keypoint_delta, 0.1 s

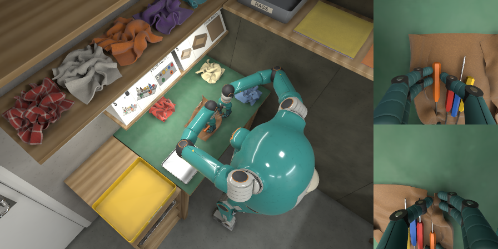R 249 1402 915, 0 100 0, 79 0 -61, 10, tips 0 -14 145, 12 12 147, -12 13 147. L 147 1404 806, 0 100 0, -73 0 69, 12, tips 0 16 146, 12 -13 147, -12 -12 147. Base. Camera 1422, 1 86 51, 100 -1 0

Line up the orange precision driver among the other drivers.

R500500500507500494493500505t500505500i500494500m500495500 L500500500509500491491500508t500490496i500508497m500507497 B500500500
